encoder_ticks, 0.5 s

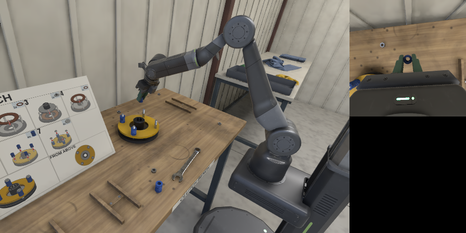R joints -16 44 72 -11 40 -155, 721 98 78, 42 -1 -91, -2 -100 0, 22. Torso joints 411. Base. Camera 71 816 536, 45 -75 -49, -81 -57 13
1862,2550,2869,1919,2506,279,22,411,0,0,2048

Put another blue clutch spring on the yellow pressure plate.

1785,2451,2960,1923,2516,279,0,411,0,0,2048
